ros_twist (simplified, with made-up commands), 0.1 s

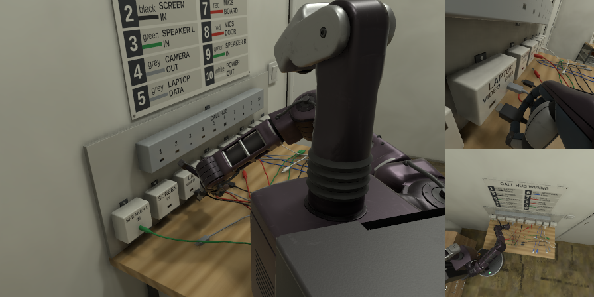R 583 82 921, 35 36 -87, 74 -68 2, 8, tips 16 24 91, 15 53 92, 5 38 53, -9 36 47, -18 35 43. Base. Camera -242 187 1422, 90 -18 -40, -22 -97 -5

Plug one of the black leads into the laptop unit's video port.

twist: {linear: {x: 0.008, y: 0.008, z: 0.001}, angular: {x: 0.00, y: 0.00, z: 0.00}}
gripper: {position: 0.000}
thumb: {thumb_x: 0.000, thumb_y: 0.000, thumb_z: 0.000}
index: {index_x: 0.000, index_y: 0.000, index_z: 0.000}
middle: {middle_x: 0.000, middle_y: 0.000, middle_z: 0.000}
ring: {ring_x: 0.000, ring_y: 0.000, ring_z: 0.000}
little: {little_x: 0.000, little_y: 0.000, little_z: 0.000}
cmd_vel: {linear: {x: 0.000, y: 0.000}, angular: {z: 0.00}}
